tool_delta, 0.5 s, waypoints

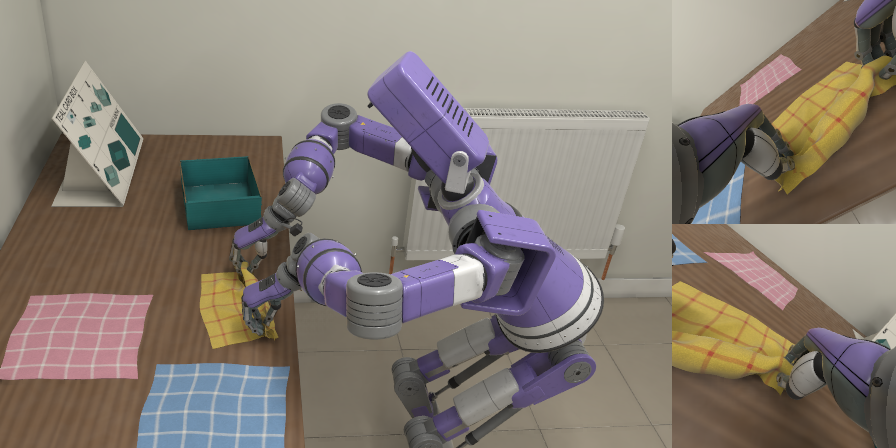R -149 1025 1385, -2 100 0, -100 -2 -10, 0, tips 18 49 119, 21 63 125, 4 58 125, -12 56 122. L -106 1026 1194, -2 100 0, 100 2 9, 0, tips 16 -34 124, 21 -48 125, 5 -46 125, -13 -47 122. Base. Camera 1051, 3 54 84, 100 -6 0

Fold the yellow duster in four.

R500489505500500500500t500516492i499483494m501492496 L500510505500499500500t503468485i498519491m500509495r500499500 B500500500
